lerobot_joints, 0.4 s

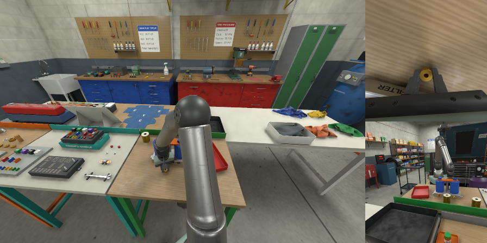R joints 25 29 20 121 -18 33 22, 465 -67 24, 0 0 -100, 27 96 0, 25. Torso joints 512. Base. Camera 7 101 694, 70 -46 -55, -54 -84 0
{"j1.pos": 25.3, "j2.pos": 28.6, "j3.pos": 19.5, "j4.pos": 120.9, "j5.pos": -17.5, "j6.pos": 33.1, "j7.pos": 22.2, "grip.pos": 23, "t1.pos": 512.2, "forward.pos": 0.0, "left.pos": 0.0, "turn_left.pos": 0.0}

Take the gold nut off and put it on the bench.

{"j1.pos": 24.7, "j2.pos": 29.7, "j3.pos": 18.8, "j4.pos": 121.0, "j5.pos": -18.2, "j6.pos": 31.9, "j7.pos": 22.7, "grip.pos": 0, "t1.pos": 512.1, "forward.pos": 0.0, "left.pos": 0.0, "turn_left.pos": 0.0}
